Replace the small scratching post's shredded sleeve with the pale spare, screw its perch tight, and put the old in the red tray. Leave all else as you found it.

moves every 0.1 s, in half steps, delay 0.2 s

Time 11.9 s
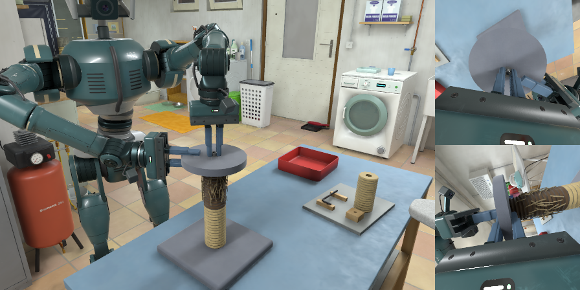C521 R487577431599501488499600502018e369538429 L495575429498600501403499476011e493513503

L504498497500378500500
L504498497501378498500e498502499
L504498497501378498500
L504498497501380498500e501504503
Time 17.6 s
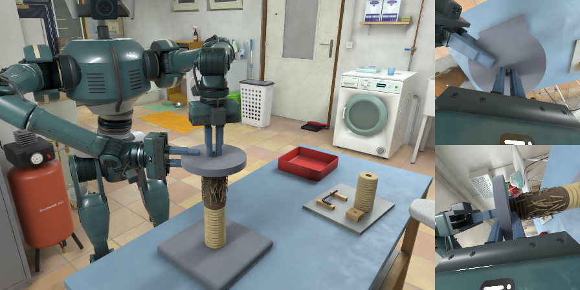C521 R487577431599500488500600502018e369538429 L495575429499600500594501535012e498522504

L502498501501378498500
L502498501501378498500
L502498501501378498500
L502498501501380498500e496488500
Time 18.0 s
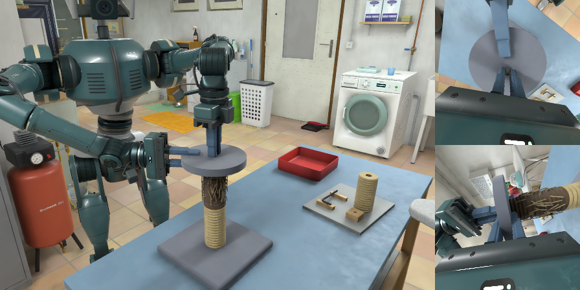C521 R487577431599500488500600502018e369538429 L495575429499600500534500594012e498522504

L502498501500380500500
L503498499500380500500
L503498499503378499500
L503498499503378499500
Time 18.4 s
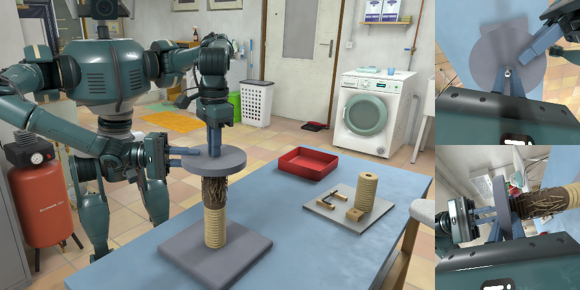C521 R487577431599500488500600502018e369538429 L495575429499600500440499580012e498519504

L503498499501380498500
L503498499501380498500e494484503
L503498499501378498500
L503498499501380498500
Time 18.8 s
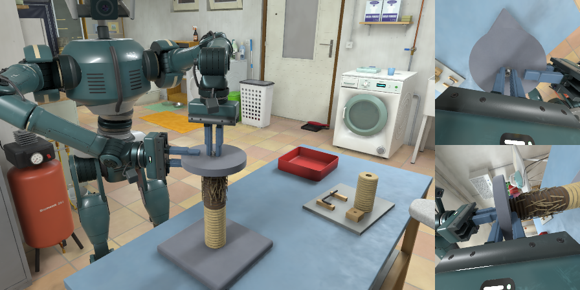C521 R487577431599501488500600502018e369538429 L495575429498600501401498515012e497519504

L504498500501380498500
L504498500501378498500
L504498500501378498500
L504498500501380498500
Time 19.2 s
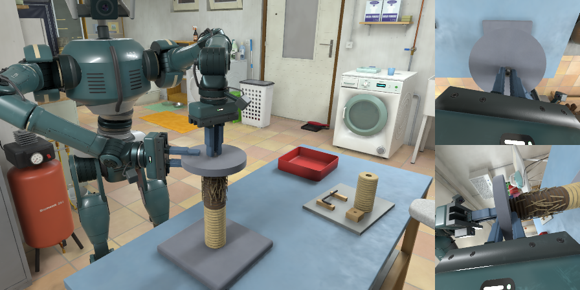C521 R487577431599501488500600502018e369538429 L495575429498600500426499433012e496516504

L504498500501380498500
L504498500501380498500
L504498500503378499500e486484497
L504498500503378499500
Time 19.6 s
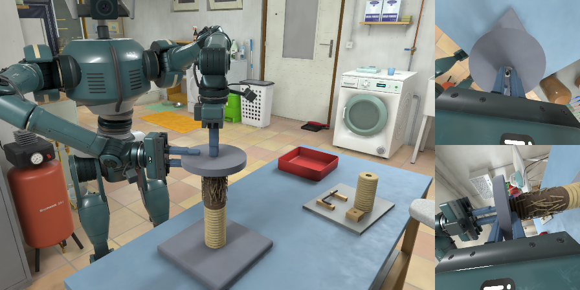C521 R487577431599500488500600502018e369538429 L495575429498600500516500401012e495514504

L504498500503378499500
L504498500501388498500
L504498500501430498500
L504498500501472498500
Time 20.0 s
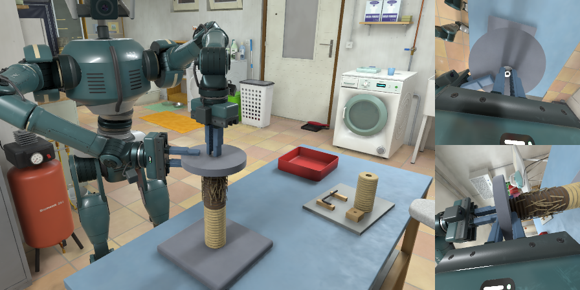C521 R487577431599500488500600502018e369538429 L495575429498600500586502450012e493511503

hold
hold
L500500500500500500500
hold
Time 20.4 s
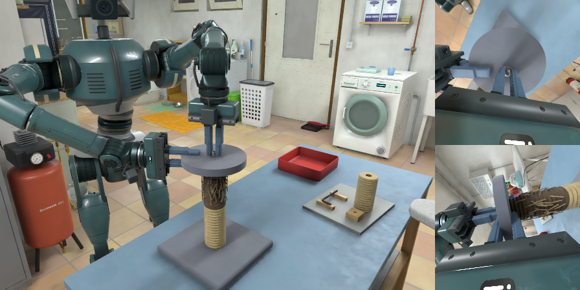C521 R487577431599500488500600502018e369538429 L495575429498600500595502470012e492511503

hold
hold
L502500501500502500510
L500500500500500500508
hold
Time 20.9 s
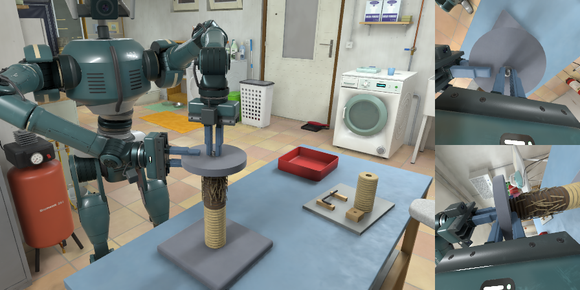C521 R487577431599501488500600502018e369538429 L495575429498600500595502470012e492511503

hold
hold
hold
L500500500500504500500
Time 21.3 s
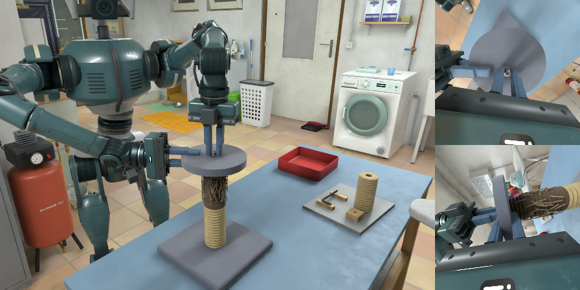C521 R487577431599500488500600502018e369538429 L495575429498600500595502470020e492511503

L502500501500542500500
L502498501498588499500
L502498501498614499500
L502500501500620500500
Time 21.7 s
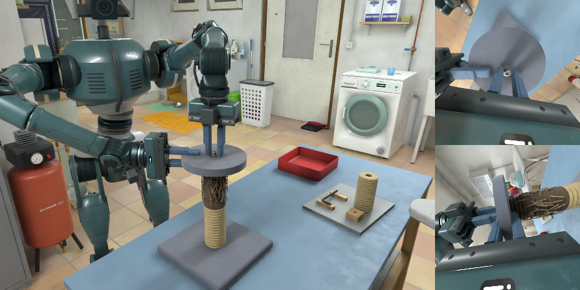C521 R487577431599500488500600502018e369538429 L495575429498600500587502451020e493512503

L500500500500620500500
L500500500500620500500
L500500500497620501500
L500500500497620501500
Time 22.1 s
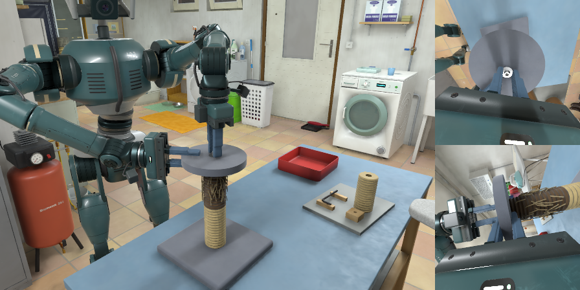C521 R487577431599500488500600502018e369538429 L495575429499600500529501404020e494514504

L500500500500622500500
L500500500500622500500
L500500500499620502500
L501500503497620501500e506502501
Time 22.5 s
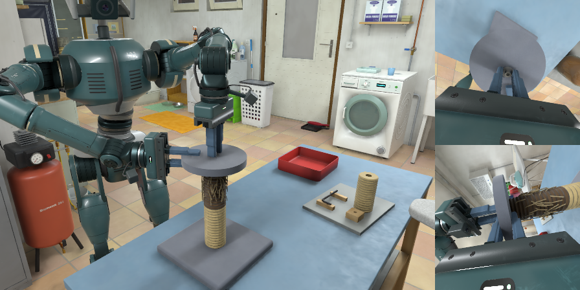C521 R487577431599500488500600502018e369538429 L495575429499600500435500424020e496517504

L500500500498620499500
L500500500498620499500
L498502499500620500500
L500500500499620502500
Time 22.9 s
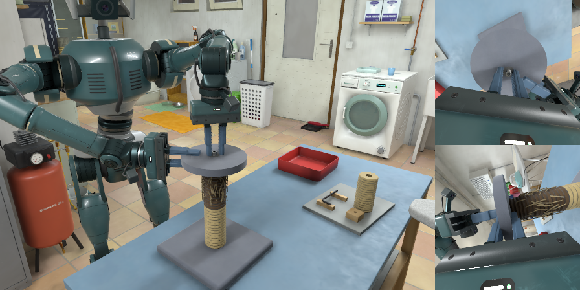C521 R487577431599500488500600502018e369538429 L496574429499600500400499491020e497517504

L500500500499620502500
L502500501500622500500
L500500500498622499500
L498500499497620501500
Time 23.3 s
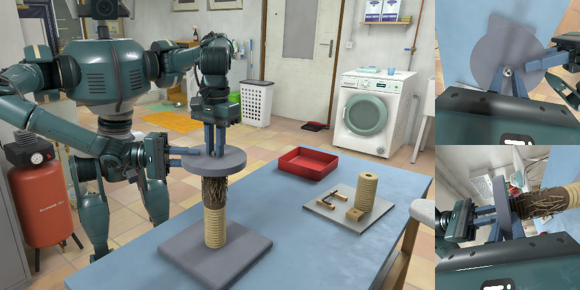C521 R487577431599500488500600502018e369538429 L496575429498600500429499571020e498520504

L500500500500620500500
L499500502500620500500e500500500
L499500502500622500500
L502498501499622502500
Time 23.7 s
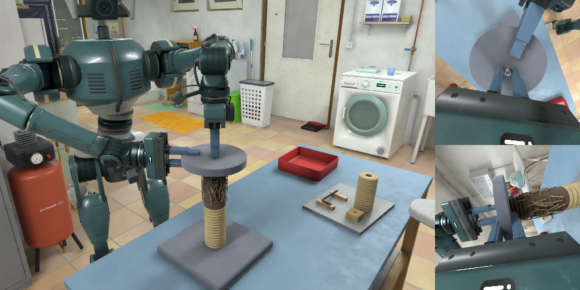C521 R487577431599500488500600502018e369538429 L496575429499600500510500600020e498521504

L500500500499620502500
L500500500500616500500
L500500500500580500500
L500500500500534500500
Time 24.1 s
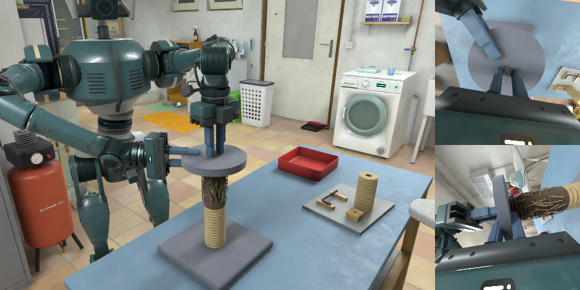C521 R487577431599500488500600502018e369538429 L496575429498600500583501555020e498522504

hold
hold
L500500500500500500480
hold
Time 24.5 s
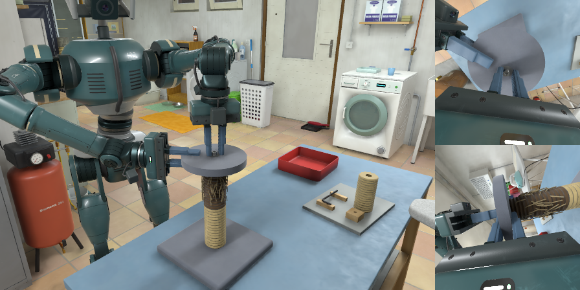C521 R487577431599500488500600502018e369538429 L496575429499600500598501522020e498523504

hold
hold
L504500500500496500500
L504500500500460500500
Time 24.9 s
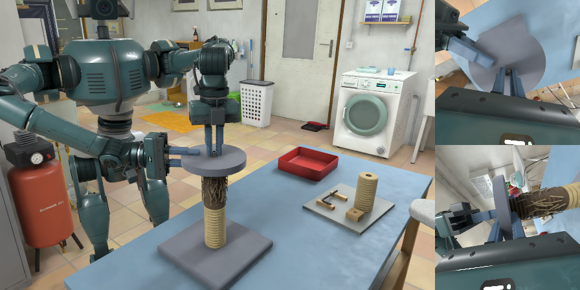C521 R487577431599500488500600502018e369538429 L495575429498600500598501521012e498523504

L504500500501412498500
L504500500501384498500
L504500500501378498500e497488501
L504500500501378498500
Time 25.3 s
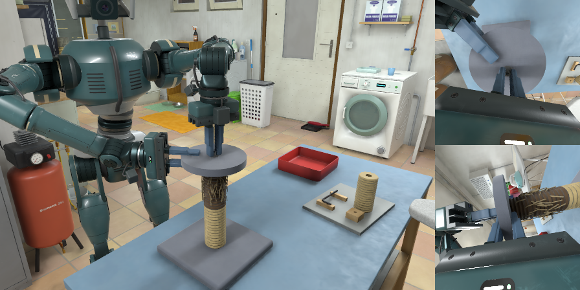C521 R487577431599500488500600502018e369538429 L495575429498600500581501559012e498523504

L504500500501378498500
L504500500501378498500
L504500500501378498500
L504500500503376499500
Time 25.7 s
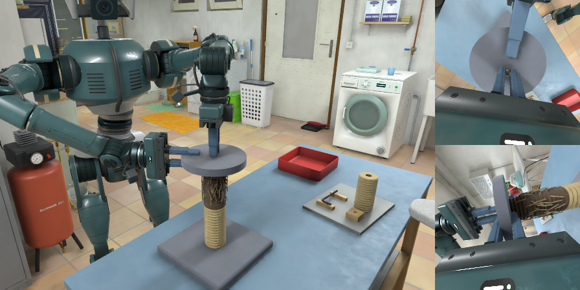C521 R487577431599501488500600502018e369538429 L495575429498600500507500600012e498521504

L504500500503376499500
L504500500501378498500
L504500500501378498500e496486500
L504500500501378498500
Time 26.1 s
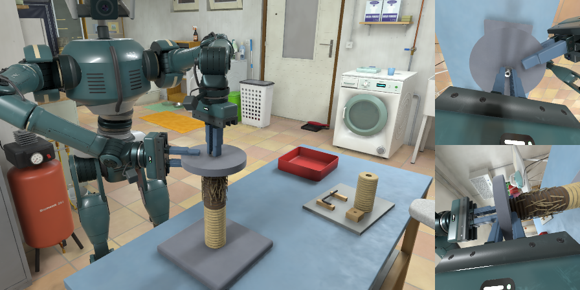C521 R487577431599500488500600502018e369538429 L495575429498600500427498568012e498520504

L504500500504376497500
L504500500503378499500
L504500500501376498500
L504500500501378498500
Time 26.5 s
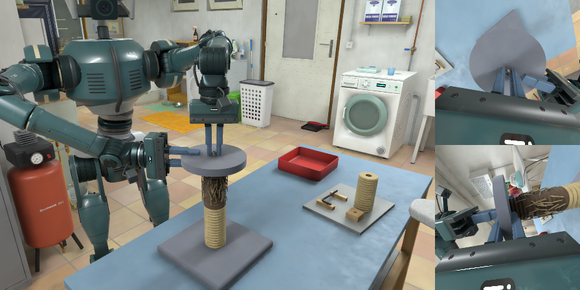C521 R487577431599500488500600502018e369538429 L495575429498600500403498476012e496518504

L504498500501378498500
L504498500501378498500
L504498500501376498500e492484498
L504498500503376499500
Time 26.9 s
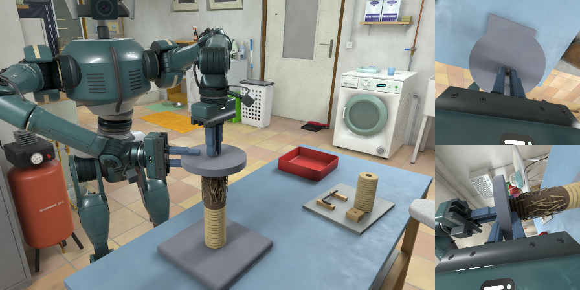C521 R487577431599500488500600502018e369538429 L495575429498600500457499410012e496516504

L504498500503378499500
L504498500504378497500
L504498500502378496500
L504498500501376498500
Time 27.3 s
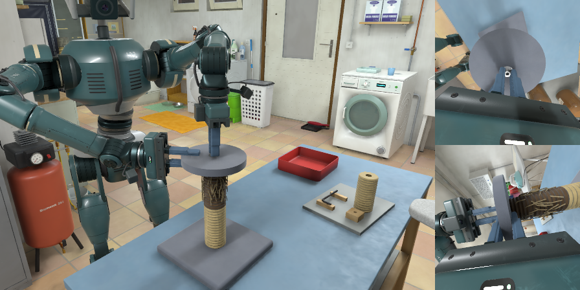C521 R487577431599500488500600502018e369538429 L495575429498600500532501405012e495514504

L504498500501380498500
L504498500501418498500
L504498500500464500500
hold
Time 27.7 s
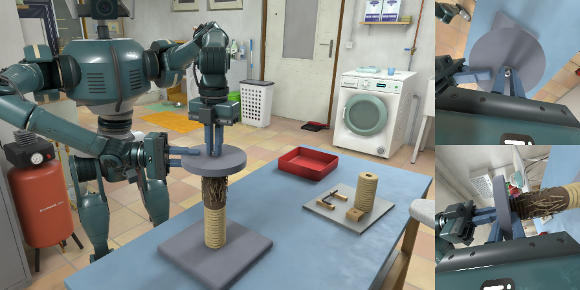C521 R487577431599500488500600502018e369538429 L495574429498600500593501462012e493512503

hold
L500500500500500500500
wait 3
L502500501500500500510
L502500501500500500508
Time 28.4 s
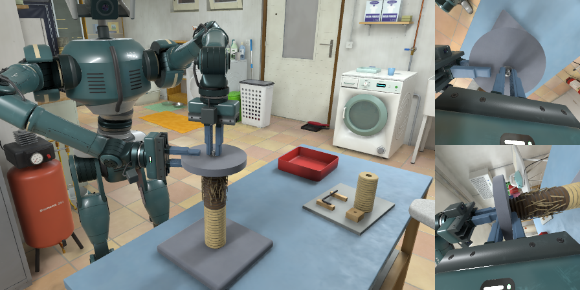C521 R487577431599500488500600502018e369538429 L495574429498600500595502469012e493512504

L500500500
L500500500500530500500
L502498501500578500500
L502498501498610499500
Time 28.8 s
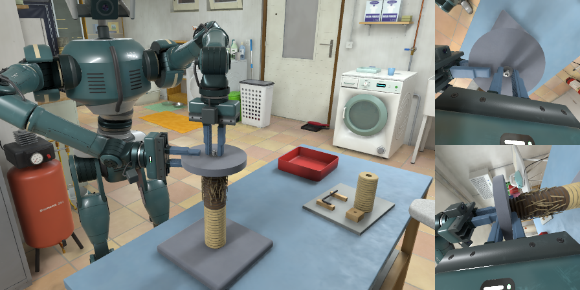C521 R488577431599500488500600502018e369538429 L495575429498600500595502469020e493512504

L502500501498618499500
L500502500500622500500
L500500500500622500500
L500500500500620500500
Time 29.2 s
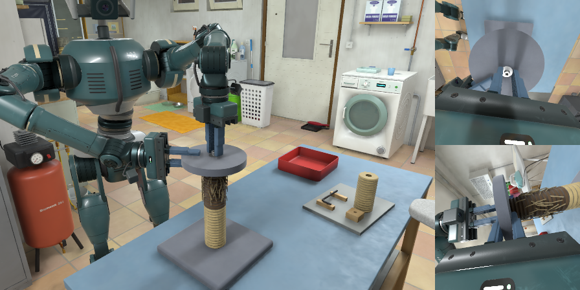C521 R487577431599500488500600502018e369538429 L496574429499600500553500415020e495514504

L500500500500620500500
L500500500497620501500
L500500500497622501500
L502500501500622500500
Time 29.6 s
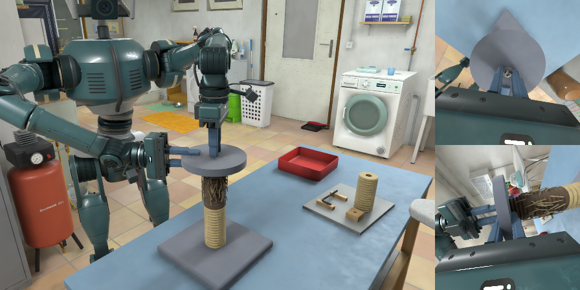C521 R487577431599500488500600502018e369538429 L496574429499600501468500405020e496516504

L500500500500622500500
L498500499499620502500e500502500
L500500500499620502500
L500500500498622499500
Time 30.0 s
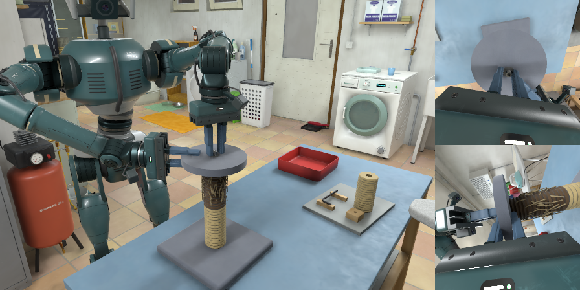C521 R487577431599500488500600502018e369538429 L496574429499600500406499465020e497518504

L500500500498620499500
L500500500500620500500
L500500500499620502500
L500500500499622502500
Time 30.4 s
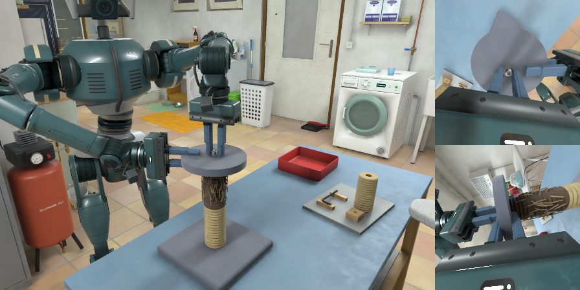C521 R487577431599500488500600502018e369538429 L496574429499600500419499559020e497520504

L500500500500622500500
L500500500500620500500
L500500500499620502500
L500500500499620502500
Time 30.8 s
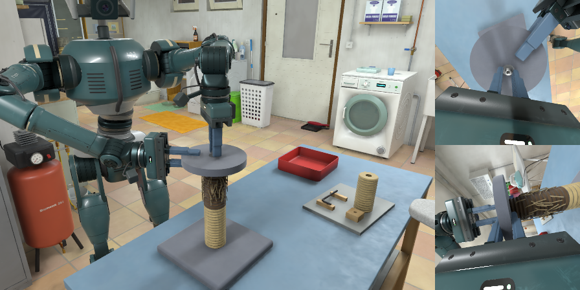C521 R488577431599500488500600502018e369538429 L496574429499600500484500599020e498521504

L500500500498622499500
L500500500498622499500
L500500500500620500500e499500502
L500500500500590500500
